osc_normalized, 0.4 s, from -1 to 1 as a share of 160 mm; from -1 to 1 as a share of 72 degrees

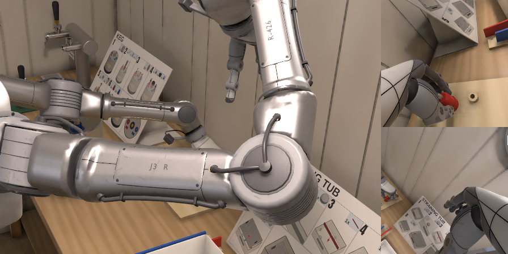R 499 -333 538, 0 0 -100, 100 0 0, 104, tips 9 -10 133, 25 112 135, 7 113 135, -11 113 131. L 748 -36 41, 0 0 -100, -27 96 0, 17, tips 16 -33 134, 26 -67 135, 6 -66 135, -11 -44 64. Base. Camera -288 -939 980, 63 61 -48, 70 -71 3

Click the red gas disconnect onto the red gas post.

[0.000, 0.000, 0.000, 0.000, 0.000, 0.000, -1.00, 0.000, 0.000, 0.000, 0.000, 0.000, 0.000, 0.000, 0.000, 0.000, 0.000, 0.000, 0.000, -0.011, 0.017, 0.122, 0.000, 0.000, -0.019, 0.96, 0.000, -0.014, -0.007, 0.000, 0.008, -0.004, 0.002, 0.004, -0.006, 0.000, -0.004, -0.012, 0.000, 0.000, 0.000]
